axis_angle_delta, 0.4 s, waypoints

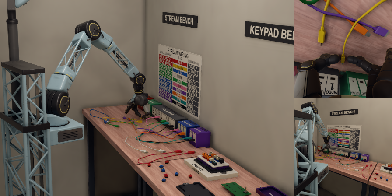R 776 215 14, 20 10 -98, -10 99 8, 20, tips 0 -23 158, 30 125 157, 0 21 160, -30 125 157. Base. Camera -899 -2158 818, 57 79 -23, 81 -58 1

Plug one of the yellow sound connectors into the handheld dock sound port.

position: 0.0 0.1 -0.3; gripper: 1.9; thumb: 0.0 0.0 0.0; index: 0.0 0.0 0.0; middle: 0.0 0.0 0.0; ring: 0.0 0.1 0.0
base: 0.0 0.0 0.0
